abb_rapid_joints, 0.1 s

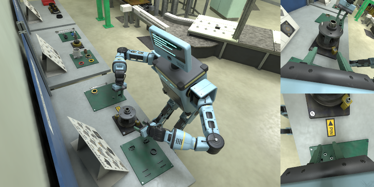R joints 111 54 -85 119 -94 79 -32, 466 -200 78, 13 18 -97, 98 11 15, 35. L joints 99 64 -80 112 -53 44 -55, 482 155 121, 12 -85 -51, -99 -14 0, 64. Torso joints 419. Base. Camera 900 770 1134, -40 -60 -69, -86 51 5
T_ROB_R: MoveAbsJ [111.1,53.7,-85.5,118.6,-94.1,79.4,-32.3], vmax, fine, tool0;
T_ROB_R: g_MoveTo 34.5;
T_ROB_L: MoveAbsJ [99.4,63.9,-80.1,111.9,-53.5,43.7,-54.8], vmax, fine, tool0;
T_ROB_L: g_MoveTo 64.2;
Set_torso [418.8];
Set_base [0.0,0.0,0.0];

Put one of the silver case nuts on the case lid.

T_ROB_R: MoveAbsJ [111.4,54.6,-88.3,116.0,-93.2,83.8,-48.3], vmax, fine, tool0;
T_ROB_L: MoveAbsJ [99.6,64.0,-80.1,111.9,-53.5,43.8,-54.7], vmax, fine, tool0;
Set_base [-0.2,-0.1,0.0];
